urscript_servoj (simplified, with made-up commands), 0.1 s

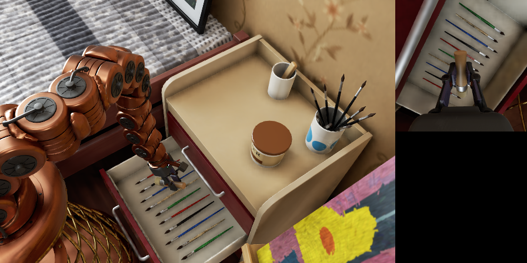R joints 19 30 -23 23 -85 8 3, 498 -70 168, 12 -38 -92, -94 -35 3, 19. Torso joints 446. Camera 113 -528 1369, 41 38 -83, 69 -72 1
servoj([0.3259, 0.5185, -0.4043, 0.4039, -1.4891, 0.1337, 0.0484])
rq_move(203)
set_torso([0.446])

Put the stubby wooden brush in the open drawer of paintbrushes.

servoj([0.4888, 0.5486, -0.4206, 0.3846, -1.5951, 0.0980, 0.0156])
rq_move(255)
